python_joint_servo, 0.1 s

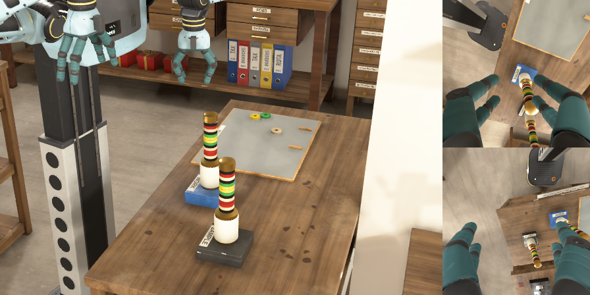R joints 171 81 -138 114 -67 115 123, 343 -378 452, 0 0 -100, 0 100 0, 112, tips 19 -66 131, 19 66 131, -19 66 131, -19 -66 131. L joints 95 17 -84 105 95 -95 -60, 380 -14 317, 1 -1 -100, 85 52 1, 50, tips 19 33 131, 19 -33 131, -19 -34 131, -19 33 131. Torso joints 871. Base. Camera 1265 -1345 953, -45 76 -47, 85 52 1
right.servo_j([2.985, 1.421, -2.412, 1.996, -1.168, 2.010, 2.154])
right.gripper.move(0.112)
right.move_thumb(0.019, -0.066, 0.131)
right.move_index(0.019, 0.066, 0.131)
right.move_middle(-0.019, 0.066, 0.131)
right.move_ring(-0.019, -0.066, 0.131)
left.servo_j([1.652, 0.297, -1.466, 1.834, 1.667, -1.666, -1.049])
left.gripper.move(0.050)
left.move_thumb(0.019, 0.033, 0.131)
left.move_index(0.019, -0.033, 0.131)
left.move_middle(-0.019, -0.034, 0.131)
left.move_ring(-0.019, 0.033, 0.131)
torso.move(0.871)
base.move(0.000, 0.000, 0.000)

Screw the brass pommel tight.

right.servo_j([2.983, 1.421, -2.414, 1.994, -1.171, 2.009, 2.151])
left.servo_j([1.650, 0.358, -1.446, 1.948, 1.704, -1.679, -0.913])
left.move_thumb(0.019, 0.034, 0.131)
left.move_ring(-0.019, 0.034, 0.131)
